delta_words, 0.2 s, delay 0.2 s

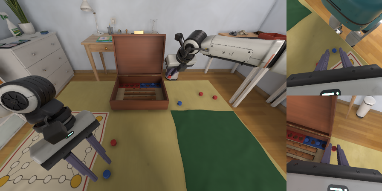R 153 325 550, -11 82 56, 98 0 18, 20. L -127 370 95, 35 91 -24, -57 0 -82, 40. Base. Head 0 42. Camera 431, 0 67 74, 100 0 0

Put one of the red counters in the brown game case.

R left 61 up 14 near 5 cw 1 close 20 L right 0 tipaway 0 B500500500
